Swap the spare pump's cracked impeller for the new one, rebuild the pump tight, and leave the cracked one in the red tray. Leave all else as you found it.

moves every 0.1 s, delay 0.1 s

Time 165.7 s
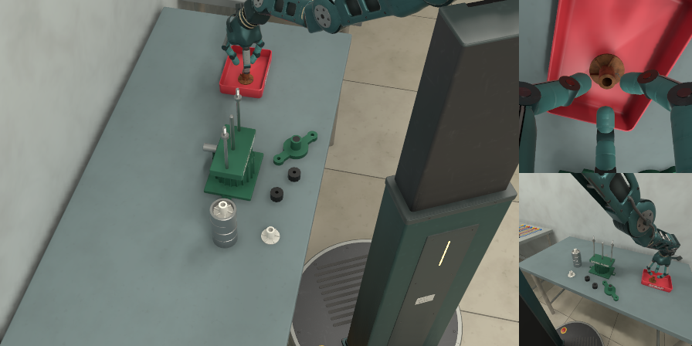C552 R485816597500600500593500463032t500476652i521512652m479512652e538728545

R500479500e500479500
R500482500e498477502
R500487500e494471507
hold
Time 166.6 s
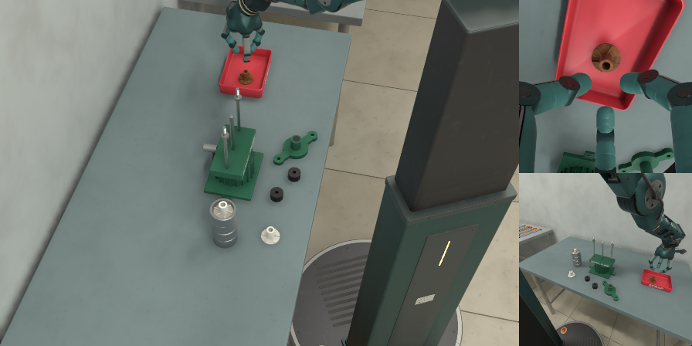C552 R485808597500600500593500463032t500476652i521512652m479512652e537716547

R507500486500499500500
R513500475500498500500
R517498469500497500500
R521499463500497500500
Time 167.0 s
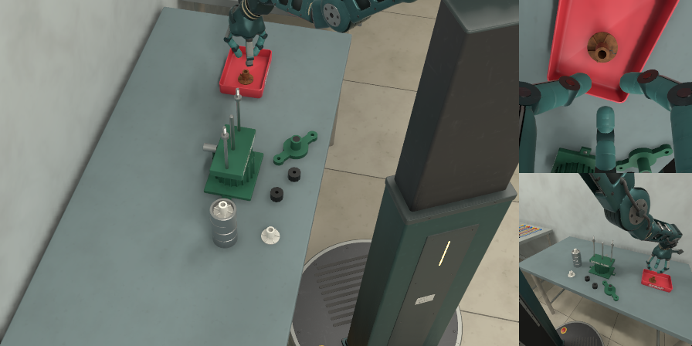C552 R488808592500600500593500464032t500476652i521512652m479512652e543726538

R523499458500497500500
R524500455500497500500
R523500455500496500500
R523499455499496500500
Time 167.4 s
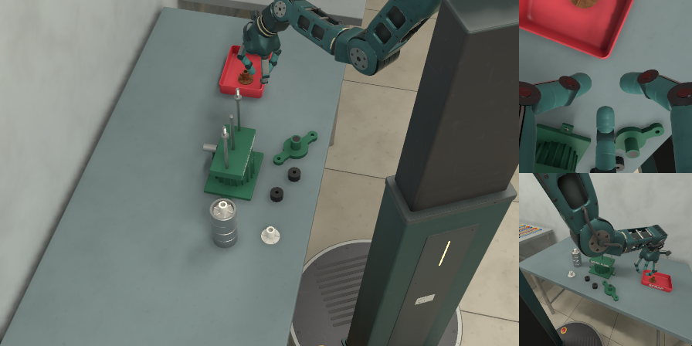C552 R499807572500600501595500469032t500476652i521512652m479512652e561740515

R524499455499496499500
R524499457499496499500
R522500459500497500500
R518500466500498500500
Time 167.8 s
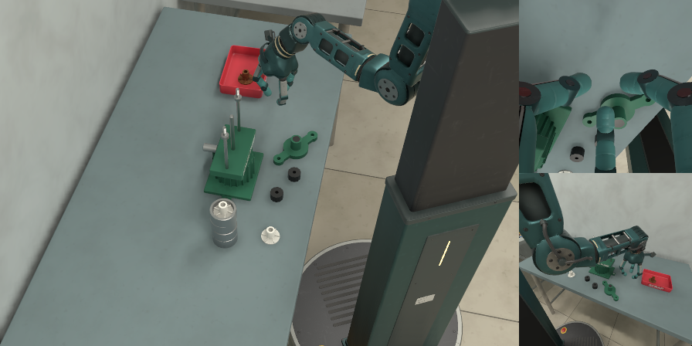C552 R509807552500600500597500475032t500476652i521512652m479512652e574744500

R512500477499498500500
R506500488
R502500495
R500500500
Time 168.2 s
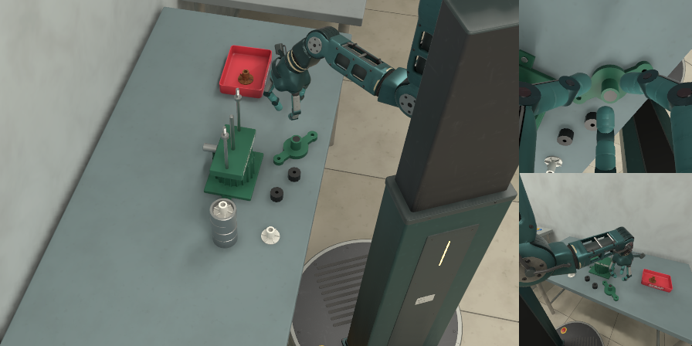C552 R514807543500600500597500477032t500476652i521512652m479512652e579744495

hold
R500500500
B496500505
B484500518
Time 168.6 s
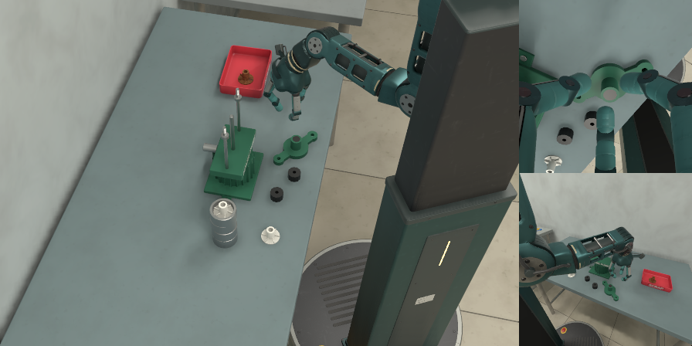C552 R514807543500600500597500477032t500476652i521512652m479512652e579744495

B469499535
B456498550
R501498494 B447497560
R501498495 B442497565
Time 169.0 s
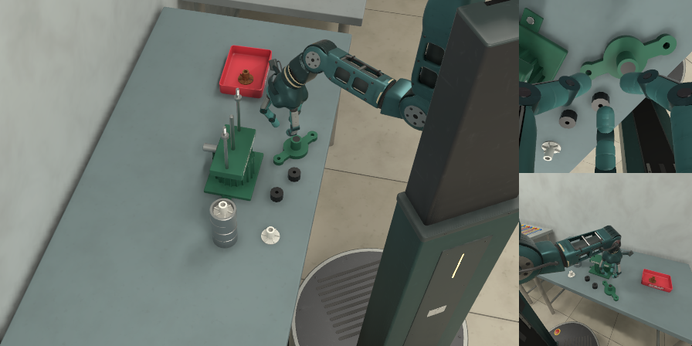C552 R511807522500600499599500489032t500476652i521512652m479512652e583744478

B443497564
B449497558
B459498547
B471499531
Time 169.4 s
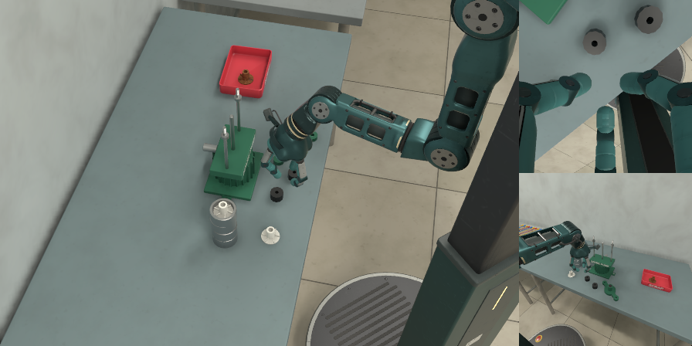C552 R513806484500600500600500507032t500476652i521512652m479512652e591744457

B486499514
R499501503
hold
hold
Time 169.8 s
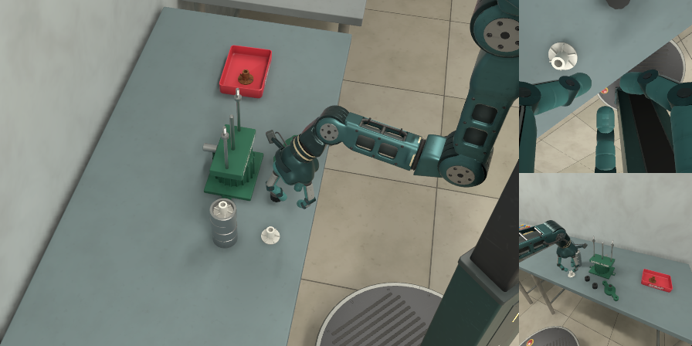C552 R515807477500600500599500511032t500476652i521512652m479512652e593744454

hold
hold
R498502495500498500500 B500500500
R493507493500496500500
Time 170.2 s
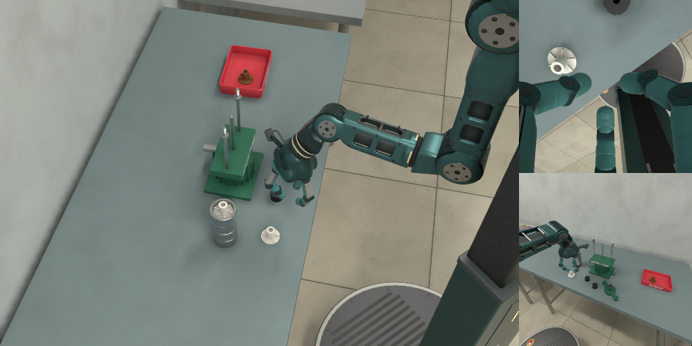C552 R515807477500600500599500512032t500476652i521512652m479512652e592744454

R485515489500493500500
R480521484500489500500
R479523481500488500500
R480521481500488500500
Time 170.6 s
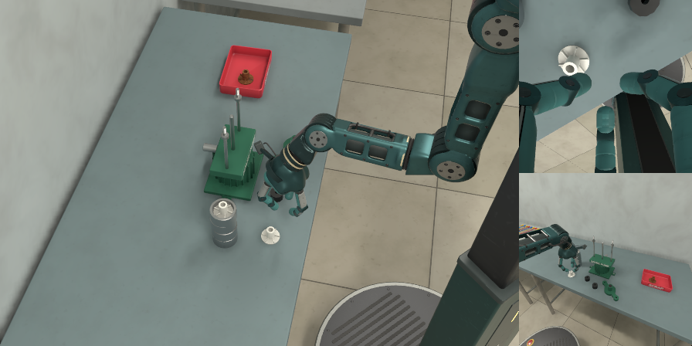C552 R508814471501600500597499524032t500476652i521512652m479512652e585744456

R485515485500491501500
R491509491500495501500
R496504496
R499501499499499500500
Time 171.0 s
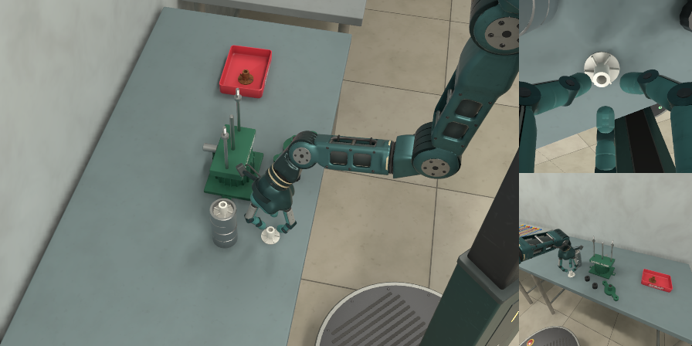C552 R502820466500600500594500535032t500476652i521512652m479512652e580743457

hold
hold
R500505500
R500510500
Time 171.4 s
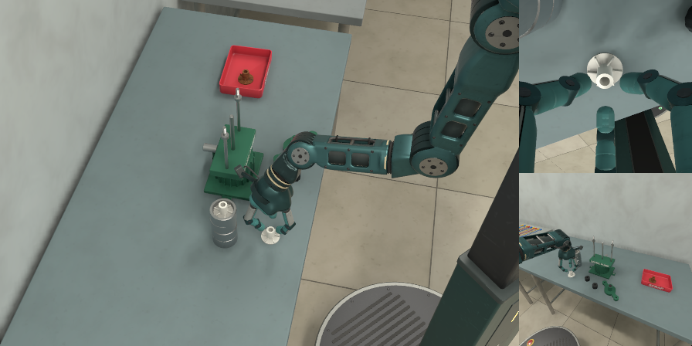C552 R502820466500600500594500535032t500476652i521512652m479512652e579743458

R499513500
R499515500t500502500i498499500m502499500
R500514500i497498499m503498499
R501510499t500505498i493496497m508496497
